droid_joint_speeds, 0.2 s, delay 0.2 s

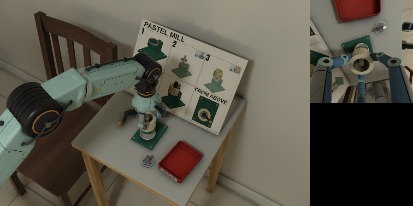R joints 1 38 62 0 68 -150, 609 -8 110, 0 -1 -100, -86 51 -1, 49, tips 0 -33 146, 27 16 146, -28 16 146. Torso joints 155. Base. Camera 136 -567 1128, 42 46 -79, 74 -67 0

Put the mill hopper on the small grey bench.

[0.01, -0.01, 0.02, 0.01, -0.01, -0.07, 0.76, 0.000, 0.000, 0.000, 0.000, 0.000, 0.000, 0.000, 0.000, 0.000, 0.000, 0.000, 0.000, 0.00]
